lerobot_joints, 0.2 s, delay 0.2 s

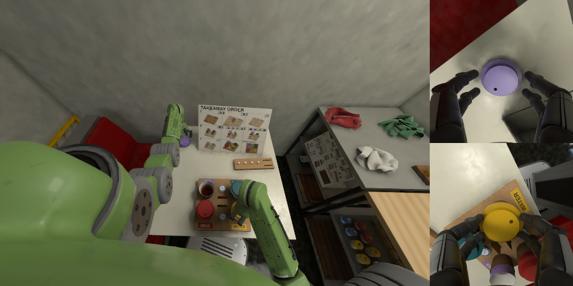R joints -41 -54 64 97 128 138 2, 258 -45 112, 0 0 -100, -97 24 0, 60, tips 19 -37 146, 18 39 146, -18 39 147, -18 -40 146. L joints 23 34 13 40 146 106 -73, 579 414 32, -1 0 -100, 96 -28 -1, 80, tips 18 48 146, 18 -48 147, -18 -48 146, -18 48 147. Torso joints 728. Base. Camera 101 25 814, 54 19 -82, 33 -95 0
{"right_j1.pos": -40.6, "right_j2.pos": -53.5, "right_j3.pos": 63.9, "right_j4.pos": 97.4, "right_j5.pos": 127.8, "right_j6.pos": 137.7, "right_j7.pos": 2.3, "right_grip.pos": 48, "right_thumb_x.pos": 18.8, "right_thumb_y.pos": -36.9, "right_thumb_z.pos": 146.1, "right_index_x.pos": 18.4, "right_index_y.pos": 39.1, "right_index_z.pos": 146.4, "right_middle_x.pos": -18.4, "right_middle_y.pos": 39.3, "right_middle_z.pos": 146.5, "right_ring_x.pos": -18.4, "right_ring_y.pos": -39.5, "right_ring_z.pos": 146.5, "left_j1.pos": 23.4, "left_j2.pos": 33.7, "left_j3.pos": 13.5, "left_j4.pos": 39.9, "left_j5.pos": 146.4, "left_j6.pos": 106.0, "left_j7.pos": -73.3, "left_grip.pos": 63, "left_thumb_x.pos": 18.4, "left_thumb_y.pos": 47.8, "left_thumb_z.pos": 146.5, "left_index_x.pos": 18.4, "left_index_y.pos": -47.8, "left_index_z.pos": 146.6, "left_middle_x.pos": -18.4, "left_middle_y.pos": -47.9, "left_middle_z.pos": 146.5, "left_ring_x.pos": -18.4, "left_ring_y.pos": 47.9, "left_ring_z.pos": 146.7, "t1.pos": 727.8, "forward.pos": 0.0, "left.pos": 0.0, "turn_left.pos": 0.0}

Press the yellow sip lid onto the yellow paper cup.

{"right_j1.pos": -39.6, "right_j2.pos": -55.6, "right_j3.pos": 69.3, "right_j4.pos": 96.6, "right_j5.pos": 124.1, "right_j6.pos": 142.7, "right_j7.pos": -0.7, "right_grip.pos": 57, "right_thumb_x.pos": 18.8, "right_thumb_y.pos": -42.2, "right_thumb_z.pos": 146.3, "right_index_x.pos": 18.4, "right_index_y.pos": 42.4, "right_index_z.pos": 146.5, "right_middle_x.pos": -18.4, "right_middle_y.pos": 42.6, "right_middle_z.pos": 146.7, "right_ring_x.pos": -18.4, "right_ring_y.pos": -42.8, "right_ring_z.pos": 146.5, "left_j1.pos": 23.5, "left_j2.pos": 35.0, "left_j3.pos": 11.2, "left_j4.pos": 38.6, "left_j5.pos": 148.2, "left_j6.pos": 102.3, "left_j7.pos": -71.6, "left_grip.pos": 42, "left_thumb_x.pos": 18.4, "left_thumb_y.pos": 35.7, "left_thumb_z.pos": 146.5, "left_index_x.pos": 18.4, "left_index_y.pos": -35.0, "left_index_z.pos": 146.5, "left_middle_x.pos": -18.4, "left_middle_y.pos": -35.0, "left_middle_z.pos": 146.4, "left_ring_x.pos": -18.4, "left_ring_y.pos": 35.1, "left_ring_z.pos": 146.7, "t1.pos": 727.9, "forward.pos": 0.1, "left.pos": 0.0, "turn_left.pos": 0.0}
